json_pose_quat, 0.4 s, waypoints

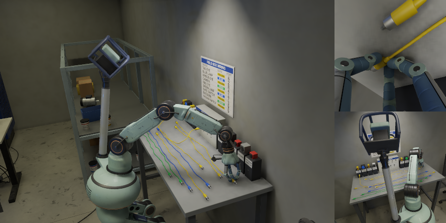R 416 -501 14, 1 -25 -97, 97 23 -5, 7, tips 0 -24 146, 3 1 146, -8 2 147. Base. Camera -449 -1506 937, 41 84 -37, 88 -46 -7
{"arm": {"position": [0.416, -0.501, 0.014], "rotation": [0.082, 0.614, 0.779, -0.097], "gripper": 0.007, "thumb": [0.000, -0.024, 0.146], "index": [0.003, 0.001, 0.146], "middle": [-0.008, 0.002, 0.147]}, "base": [0.000, 0.000, 0.000]}

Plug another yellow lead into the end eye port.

{"arm": {"position": [0.414, -0.501, 0.007], "rotation": [0.076, 0.615, 0.779, -0.097], "gripper": 0.036, "thumb": [0.000, 0.006, 0.129], "index": [-0.032, -0.018, 0.109], "middle": [0.032, -0.018, 0.108]}}
